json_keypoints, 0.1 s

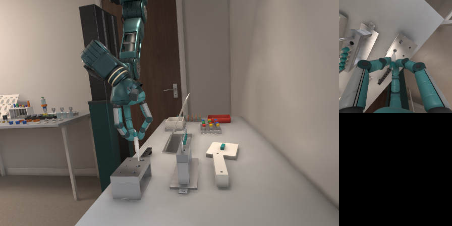R 221 -453 164, 4 0 -100, -99 -12 -4, 9, tips 0 -20 152, 8 4 151, -8 5 152. Base. Camera 459 -938 317, -25 95 -18, 97 24 -7
{"arm": {"points": [216.6, -453.2, 283.6, 235.5, -451.7, 164.3, 206.5, -455.2, 163.2], "thumb": [0.0, -20.4, 151.7], "index": [7.6, 4.4, 151.3], "middle": [-8.3, 4.8, 151.5]}, "base": [0.0, 0.0, 0.000]}

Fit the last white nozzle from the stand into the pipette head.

{"arm": {"points": [239.4, -445.4, 318.5, 252.9, -443.8, 198.9, 233.0, -446.1, 198.3], "thumb": [0.0, -13.8, 149.1], "index": [-1.4, -2.6, 146.3], "middle": [0.3, 0.0, 146.6]}, "base": [-0.1, 0.0, 0.000]}
